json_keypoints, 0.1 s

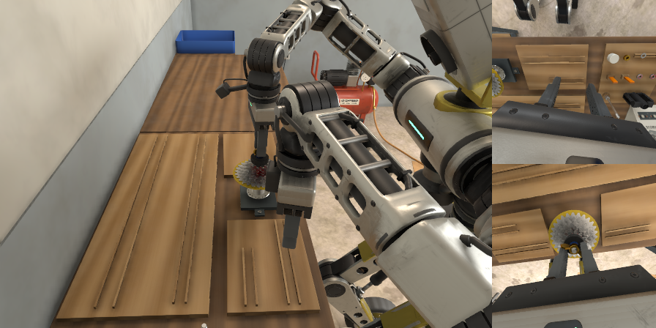R 415 -67 155, 1 0 -100, 16 -99 0, 26. L 365 201 171, 1 0 -100, 15 99 0, 50. Base. Camera 428 584 554, 2 -82 -57, -100 -4 1
{"right": {"points": [413.8, -67.1, 274.8, 411.5, -44.8, 154.7, 418.7, -89.9, 154.9]}, "left": {"points": [364.1, 200.3, 291.0, 370.6, 235.0, 171.1, 359.8, 166.0, 170.9]}, "base": [0.0, 0.0, 0.000]}

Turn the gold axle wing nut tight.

{"right": {"points": [413.6, -67.2, 274.8, 411.3, -40.0, 154.7, 418.7, -95.2, 154.9]}, "left": {"points": [364.0, 200.4, 291.1, 370.5, 235.1, 171.2, 359.7, 166.1, 171.0]}}
